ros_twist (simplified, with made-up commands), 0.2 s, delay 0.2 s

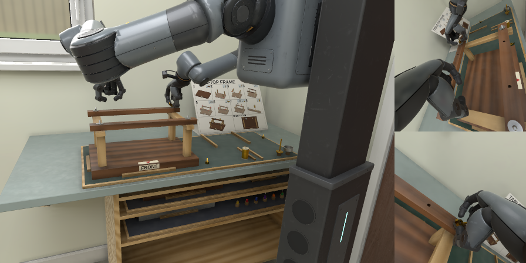R 551 63 190, 9 -2 -100, 97 -24 10, 9, tips 17 29 108, 25 64 109, 6 44 74, -13 40 66. L 518 341 238, -1 1 -100, -36 93 1, 14, tips 17 -25 108, 26 -67 109, 6 -44 75, -13 -40 67. Base. Camera -419 670 432, 76 -58 -29, -60 -80 4

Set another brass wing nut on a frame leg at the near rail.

right_twist: {linear: {x: -0.061, y: -0.224, z: 0.047}, angular: {x: 0.00, y: 0.00, z: 0.00}}
right_gripper: {position: 0.013}
right_thumb: {thumb_x: 0.000, thumb_y: 0.000, thumb_z: 0.000}
right_index: {index_x: 0.000, index_y: 0.000, index_z: 0.000}
right_middle: {middle_x: 0.000, middle_y: 0.000, middle_z: 0.000}
right_ring: {ring_x: 0.000, ring_y: 0.000, ring_z: 0.000}
left_twist: {linear: {x: 0.000, y: 0.000, z: 0.000}, angular: {x: 0.00, y: 0.00, z: 0.00}}
left_gripper: {position: 0.014}
left_thumb: {thumb_x: 0.000, thumb_y: 0.000, thumb_z: 0.000}
left_index: {index_x: 0.000, index_y: 0.000, index_z: 0.000}
left_middle: {middle_x: 0.000, middle_y: 0.000, middle_z: 0.000}
left_ring: {ring_x: 0.000, ring_y: 0.000, ring_z: 0.000}
cmd_vel: {linear: {x: 0.000, y: 0.000}, angular: {z: 0.00}}
